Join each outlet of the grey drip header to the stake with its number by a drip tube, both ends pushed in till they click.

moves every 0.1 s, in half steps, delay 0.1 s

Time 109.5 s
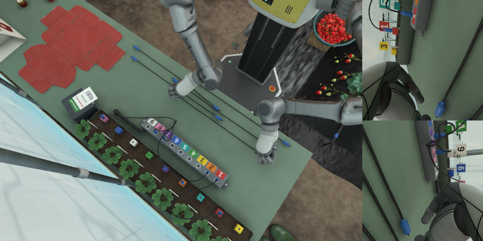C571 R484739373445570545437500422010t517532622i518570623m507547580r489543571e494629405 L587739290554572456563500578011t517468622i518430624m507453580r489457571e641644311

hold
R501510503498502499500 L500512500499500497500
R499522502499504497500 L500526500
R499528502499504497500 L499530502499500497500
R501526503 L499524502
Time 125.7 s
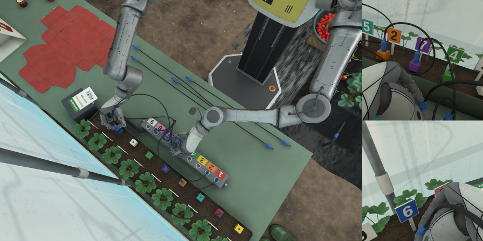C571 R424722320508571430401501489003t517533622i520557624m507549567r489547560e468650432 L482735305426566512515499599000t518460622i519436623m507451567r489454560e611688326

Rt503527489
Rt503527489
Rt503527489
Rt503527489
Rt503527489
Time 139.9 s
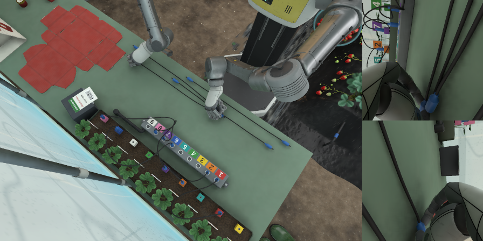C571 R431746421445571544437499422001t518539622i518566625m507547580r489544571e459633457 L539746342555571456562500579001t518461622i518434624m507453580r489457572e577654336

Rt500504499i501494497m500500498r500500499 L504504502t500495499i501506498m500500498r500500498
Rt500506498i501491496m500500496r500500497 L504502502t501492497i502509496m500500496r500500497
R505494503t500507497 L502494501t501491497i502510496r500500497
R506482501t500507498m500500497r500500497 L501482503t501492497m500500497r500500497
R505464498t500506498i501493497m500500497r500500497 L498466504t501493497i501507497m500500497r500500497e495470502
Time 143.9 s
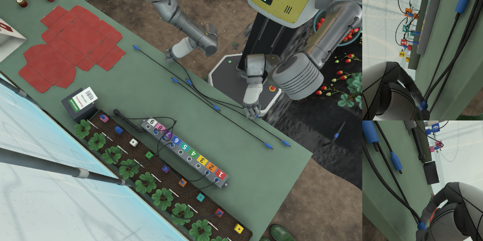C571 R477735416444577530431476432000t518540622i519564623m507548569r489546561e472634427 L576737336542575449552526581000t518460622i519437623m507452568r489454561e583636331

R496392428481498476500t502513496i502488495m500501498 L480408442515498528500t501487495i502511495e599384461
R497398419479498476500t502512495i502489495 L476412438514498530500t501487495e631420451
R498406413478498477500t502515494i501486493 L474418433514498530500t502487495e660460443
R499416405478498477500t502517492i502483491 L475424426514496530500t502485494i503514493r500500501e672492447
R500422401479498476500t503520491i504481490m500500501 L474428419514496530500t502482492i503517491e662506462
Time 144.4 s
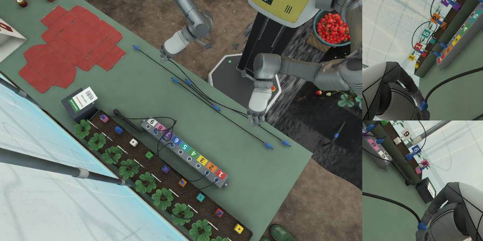C571 R477710393461591513427478435001t518540622i518564624m507549567r489547560e470607444 L568715320522590462543526586001t518460622i519436623m507451567r489453560e619617318

R500432396479498476500t503522489i504479488 L473434416512498529500t502480491i503519490e631498482
R501440393478500477500t504525488i505477486 L472438416512498529500t503477489i505521488e604488495
R501452388476500476500t504526487i505476485 L468444414514498530500t503475488i505523486e580488503
R503462385476498476500t504526487 L466452408514498530500t503474487i503524485e563494504
R504470383478498477500t504526487 L467460407514498530500t503474487i505524485e548502502
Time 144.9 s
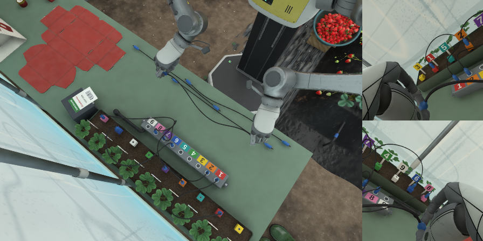C571 R478695363482598494423482438000t518540622i519564624m507549568r489547560e471604446 L559700297499597474535524591000t518460622i519437623m507451567r489453560e645615316

R509474383478498477500t504526487 L468466405513498531500t503474487e536510500
R516480382476498476500t504526487 L467472402511498531500t503474487e521516498
R520484382476498476500t504526487 L468476400512498529500t503474487e512522495
R527490383476498476500t504526487 L468478400514496530500t503474487e502526492
R532496386478498477500t504526487 L471480399514496530500t504474487e496528491
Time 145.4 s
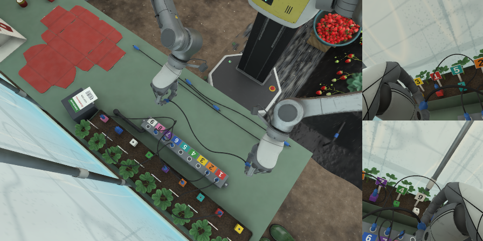C571 R483689329503597475421487440000t518540622i519564624m507549568r489547560e474611434 L549692271474596487527520594000t518460622i519437623m507451567r489453560e652617316

R542504389478498477500t504526487 L475486399514496530500t504474487e488534489
R550510391476498476500t504526487 L478490399513498531500t504474487e477536488
R556520396476500476500t504526487 L483496397512498529500t504474487
R562532402477500475500t504526487 L489504395512496529500t504474487
R564550411477500475500t504526487 L499518398514494530500t504474487
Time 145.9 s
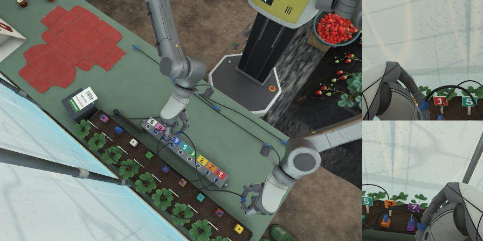C571 R497691299523587457420492441000t518540622i519564624m507549568r489547560e482625417 L542689244451587498521514597000t518460622i519437623m507451567r489453560e647625314

R561572421478498477500t504526487 L511538404514496530500t504474487
R552596439478498477500t504526487 L516560421512496529500t504474487
R543614457478500477500t504526487 L517582437510496528500t504474487
R533626476481500481500t504526487 L515600463509496522500t504474487
R522628491485500485500t504526487 L511604483507496517500t504474487
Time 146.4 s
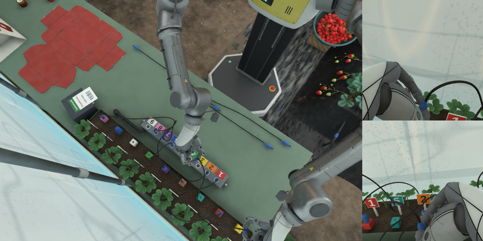C571 R509715282540572443420497440000t518540622i519564624m507549568r489547560e490650406 L545705224431572507516506598000t518460622i519437623m507451567r489453560e639642311

R514600503491502491500 L508582497504496509500t504474487
R510562507 L503548506t504474487
R504528509 L502520510t504476489i504522487
R504510509500500500500t504521490i504480489m500500499 Lt503481492i503517491m500500499r500500499
Rt503516493i502486493 Lt503487495i502512494
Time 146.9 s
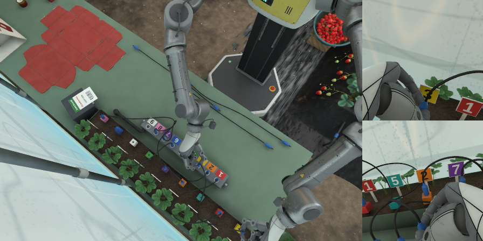C571 R511729282542568440420498441000t518540622i519564624m507549568r489547560e493662405 L546718223428569507515505599000t518460622i521436624m507451567r489453560e637654311

R502502505t503512495i502490495 Lt502488495i500512494
hold
Ri502489495 Lm500500501
R501500507
R499500511
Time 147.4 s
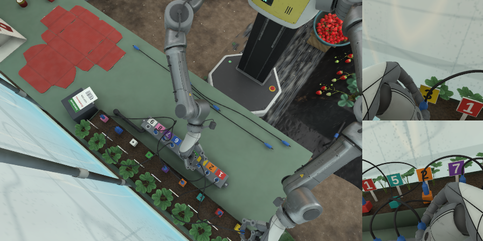C571 R511730282542568440420498441001t518540622i518565624m507549567r489547560e493662405 L546718223428569507514505599001t518461622i519436623m507451567r489453559e637654312

hold
hold
R503498506
hold
hold
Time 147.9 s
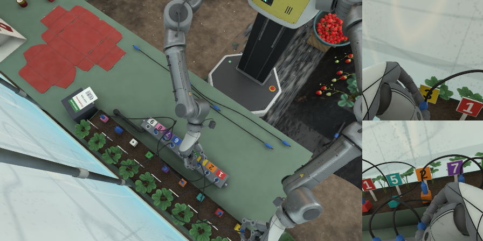C571 R511730282542568440420498441001t518540622i518565624m507549567r489547560e493662406 L546718223428569507514505599001t518461622i519436623m507451567r489453559e637654312

hold
R500508504502500496500 L497514514508500502500e463492501
R500514504502500492500 L497518514512502502500e443484502
R500514504 L496510507509502500500e450494506
R499510506 L502506505i502511495r500500501e475508505
R502508505 L503508508e486518502
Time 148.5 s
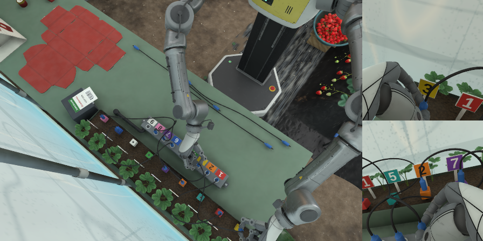C571 R511733282545567441420502441001t518540622i518565624m507549567r489547560e494664405 L545721224428568512516499599001t518461622i519436623m507451567r489453559e631652312

R502508505500500500500 L503508506e487518504
R502510505t502513495i502487495m500500501 L501510507e484518505
R500512504t503516493i503485493 L501514507500498500500e487520503
R500512504t503519491i503482491 L501514507t503485494i503514493e486514502
Rt504521490i504480489 Lt503482493i503516492e487512500
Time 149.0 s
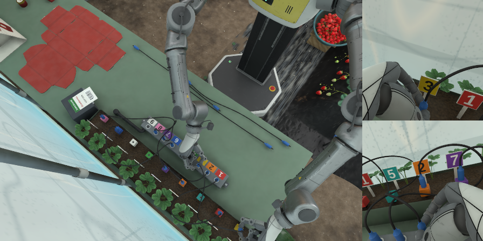C571 R511735282545567441420502440001t518540622i519564624m507549568r489547560e495665405 L546723224428568512515499599001t518460622i519436623m507451567r489453560e630655312

Rt504524489i505478488 Lt503480491i503519490
Rt504526487i505476486 L500506504t504477490i504521489
Rt504526487 Lt504475488i504523486
Rt504526487 Lt505473487i504524485
Rt504526488 Lt505473487i505524486
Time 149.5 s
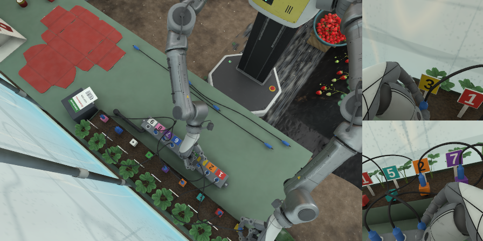C571 R511735282545567441420502441000t518540621i519564623m507549568r489547560e495665405 L545723224428568512515499599000t518460622i519437623m507451567r489453560e630655312

Rt505530484i506473483r500500501 Lt505469484i506527482
R498506504501500498500t506534480i507470479 L500508504504500497500t506465480i507531478
R498506504502500496500t506535479i507469478 L500506504505500496500t506464479i507531477
R498510504502500496500t506535479 L500510504t506464479
R498514504t506535479 L500516504t506465479i507532477
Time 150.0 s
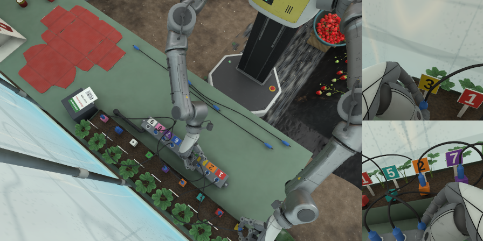C571 R511735282546567442420504440000t518540621i519564623m507549568r489547561e496665404 L545723224429569513515497599000t518460622i519436623m507451567r489453560e627653313

R500518504t506535479 L500524504t506465479e489532503
R498524504t506535479 L500530504t506465480e489534503
R498528504t506535480 L501534503t506465480e488534505
R498530504t504534481i507467476 L503538504t505465480i507532476e487532504
Rt504534481 Lt505465480i507532477e492522503
